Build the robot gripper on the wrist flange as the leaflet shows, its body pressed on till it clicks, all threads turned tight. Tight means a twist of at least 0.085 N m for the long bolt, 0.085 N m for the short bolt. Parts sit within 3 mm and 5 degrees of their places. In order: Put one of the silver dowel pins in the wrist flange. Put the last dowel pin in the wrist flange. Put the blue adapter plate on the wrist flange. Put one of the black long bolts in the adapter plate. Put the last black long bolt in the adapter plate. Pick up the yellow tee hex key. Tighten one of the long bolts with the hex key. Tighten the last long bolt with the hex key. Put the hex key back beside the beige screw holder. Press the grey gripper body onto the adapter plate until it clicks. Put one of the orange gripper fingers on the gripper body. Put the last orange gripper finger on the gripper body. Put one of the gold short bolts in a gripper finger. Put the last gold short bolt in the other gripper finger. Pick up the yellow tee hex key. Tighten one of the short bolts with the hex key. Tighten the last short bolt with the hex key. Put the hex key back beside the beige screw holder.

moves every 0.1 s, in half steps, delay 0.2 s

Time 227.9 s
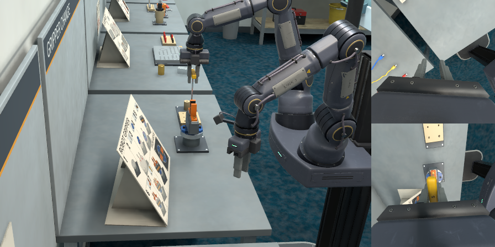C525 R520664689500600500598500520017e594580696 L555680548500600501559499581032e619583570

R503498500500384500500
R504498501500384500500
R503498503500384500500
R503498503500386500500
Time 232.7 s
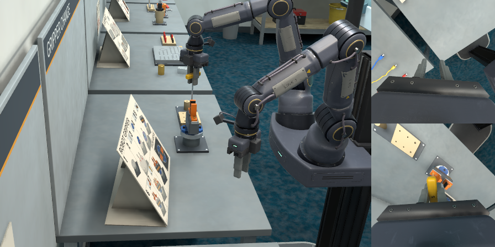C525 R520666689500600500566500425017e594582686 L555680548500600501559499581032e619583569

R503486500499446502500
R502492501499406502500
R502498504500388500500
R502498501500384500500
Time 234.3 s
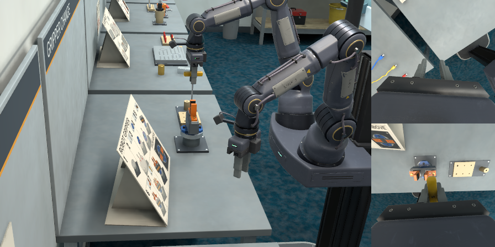C525 R520664689500600500472500596017e592581707 L555680548500600501559499581032e619583569

R502498501500386500500
R502500501502382501500
R502500501500384503500
R502498501500388500500
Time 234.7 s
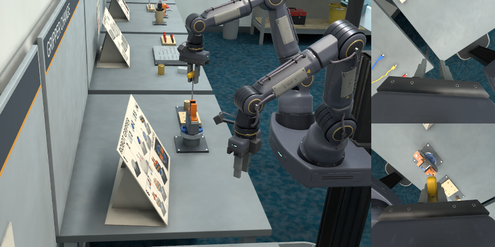C525 R520664689500600500409500541017e591582712 L555680548500600501559499581032e619583569

R502498501500386500500
R502498501500384500500
R502498501500386500500e495504509
R502500501500392500500
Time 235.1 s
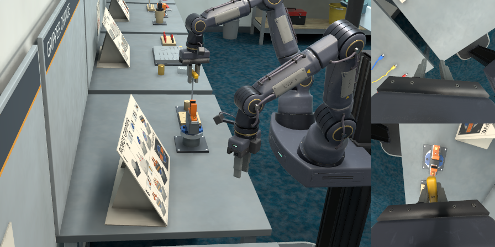C525 R520664689500600500409500458017e590583716 L555680548500600501559499581032e619583569

R502506501500432500500
R503512503
R502510501500496500500
hold
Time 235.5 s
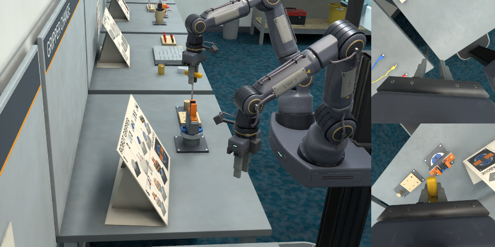C525 R520665689500600500450500413017e589584718 L555680548500600501559499581032e619583569

hold
R503500500499546502500
R503500500499590502500
R503502500500608500500
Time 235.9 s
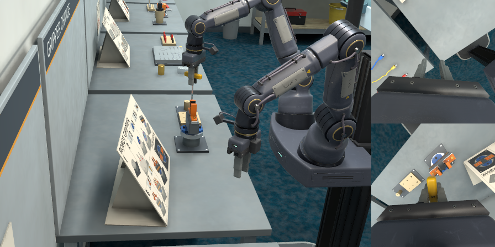C525 R520666689500600500448500414017e589584718 L555680548500600501559499581032e619583569

R503502500498606499500
R503502500497608500500
R503502500499610502500
R503502500500608500500
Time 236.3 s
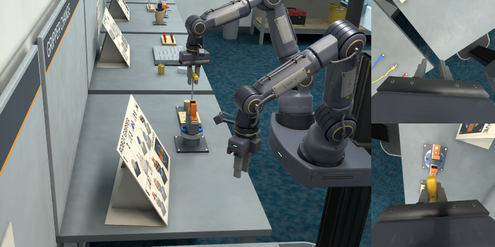C525 R520666689500600500403500477017e590583716 L555680548500600501559499581032e619583569

R501502498498608499500
R503502500498608499500e502496476
R503502500499608502500
R503502500499608502500
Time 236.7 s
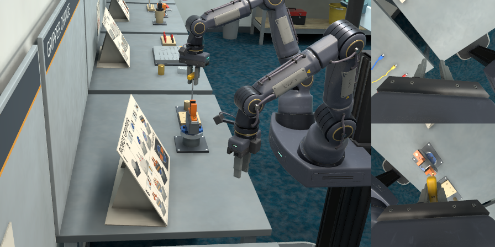C525 R520666689500600500416500555017e591582712 L555680548500600501559499581032e619583569

R501502498498608499500
R500502500498608499500
R501502498499608502500
R503502500499608502500
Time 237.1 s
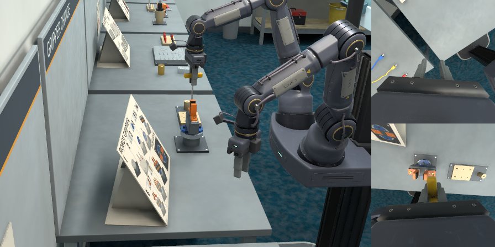C525 R520666689500600500482500598017e592581707 L555680548500600501559499581032e619583569

R501502498499608502500e503500469
R500502500497606500500
R500502500499608502500
R500502500499606502500
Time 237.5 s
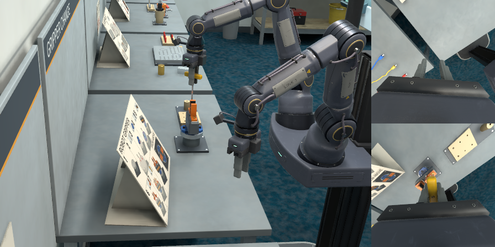C525 R520666689500600500559500581017e593580702 L555680548500600501559499581032e619583569

R500502500500606500500
R500502500499582502500
R502502501499558502500
R502502501499546502500
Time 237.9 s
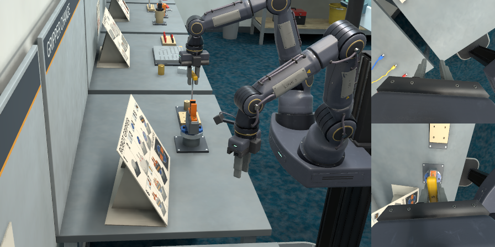C525 R520666689500600500598499517017e593581696 L555680548500600501559499581032e619583569

R502502501499540502500
R502498501500500500500
hold
hold
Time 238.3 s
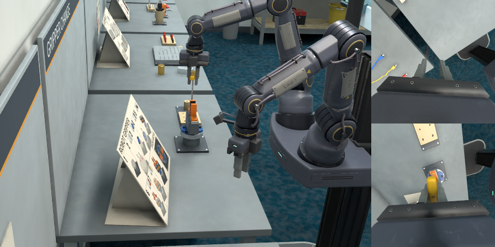C525 R520666689500600500599500488017e594581693 L555680548500600501559499581032e619583569

hold
hold
R502496501
R502480501
R503464505500498500500
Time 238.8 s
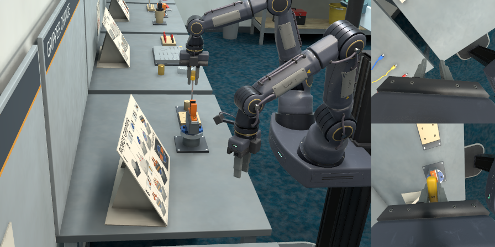C525 R520666689500600500600500495017e594581693 L555680548500600501559499581032e619583570

R503456524500484500500
R501460548500468500500
R500488574500454500500
R499520588500444500500
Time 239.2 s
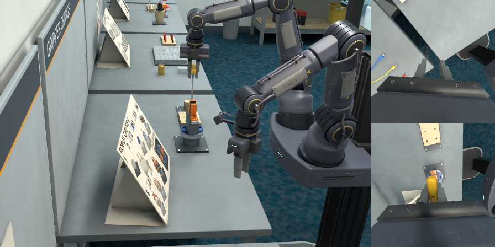C525 R520658692500600500600500504017e595580696 L555680547500600501559499581032e619583570

R498534595500438500500
R498536598500436500500
R499534597500438500500
R499534597499436502500
